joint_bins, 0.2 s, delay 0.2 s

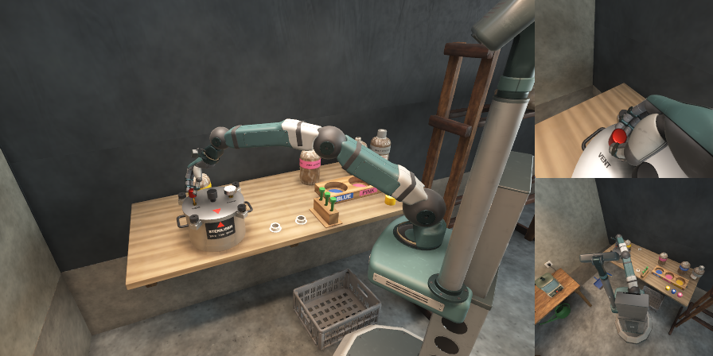R joints -21 51 47 46 41, 767 305 224, -5 40 -91, 97 -19 -13, 21, tips 15 28 124, 24 64 126, 7 64 125. Torso joints 570. Base. Camera -66 865 762, 57 -68 -46, -78 -63 -4

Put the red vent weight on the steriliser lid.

128 128 130 126 126 16 128 128 128 128 128 128 128 128 128 128 128 128 128
